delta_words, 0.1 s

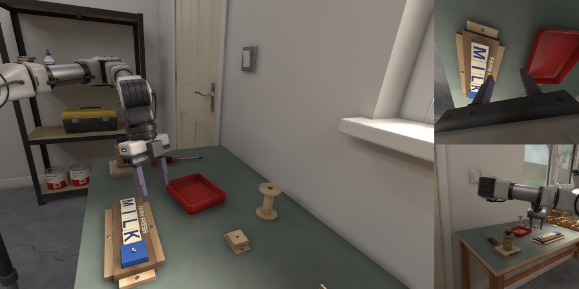R -142 292 492, 19 97 -13, 58 0 81, 56. Base. Camera 1170, 2 34 94, 100 -5 0

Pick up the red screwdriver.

R right 3 up 7 away 64 tipnear 3 ccw 13 tipright 5 B500500500
